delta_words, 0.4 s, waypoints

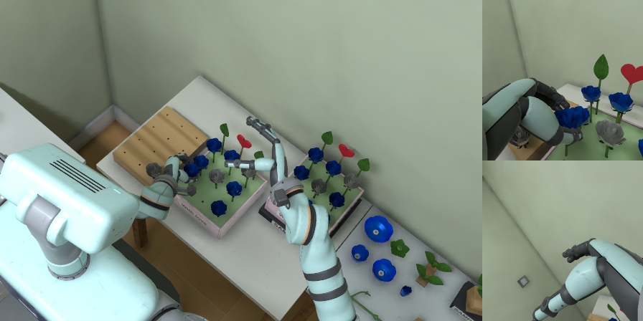R 99 947 561, -90 10 42, 41 -12 90, 81, tips 13 -10 103, 18 89 104, 3 90 105. L 11 1365 718, 61 72 33, 34 14 -93, 34, tips 13 -12 105, 18 -59 106, 3 -58 105. Base. Camera 1537, 9 87 48, 99 -10 0

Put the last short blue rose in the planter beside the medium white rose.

R tipaway 0 L right 34 down 10 near 38 tipright 1 close 3t500498500i500501500m500502500 B500501500
